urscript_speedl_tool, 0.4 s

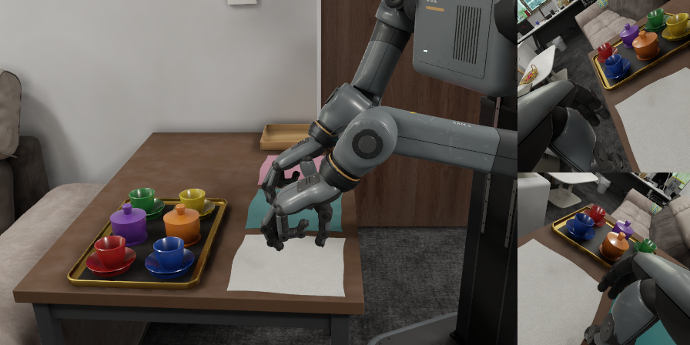R 47 501 1049, -3 99 -14, -100 -2 8, 50, tips 17 13 124, 27 80 125, 6 80 125, -13 40 67. L 48 468 840, 0 99 12, 100 1 -7, 51, tips 17 -13 124, 27 -80 125, 6 -80 125, -13 -40 67. Base. Camera 584, -2 38 92, 100 4 0

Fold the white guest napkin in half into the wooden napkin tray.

speedl(in_tool([0.004, 0.005, 0.082, -0.01, 0.00, 0.06]), a=5) # right
rq_move(122) # right
set_thumb([0.000, 0.000, 0.000]) # right
set_index([0.000, 0.000, 0.000]) # right
set_middle([0.000, 0.000, 0.000]) # right
set_ring([0.000, 0.000, 0.000]) # right
speedl(in_tool([0.036, -0.050, 0.149, 0.00, 0.02, 0.09]), a=5) # left
rq_move(120) # left
set_thumb([0.000, 0.000, 0.000]) # left
set_index([0.000, 0.000, 0.000]) # left
set_middle([0.000, 0.000, 0.000]) # left
set_ring([0.000, 0.000, 0.000]) # left
set_base([0.000, 0.000, 0.000])
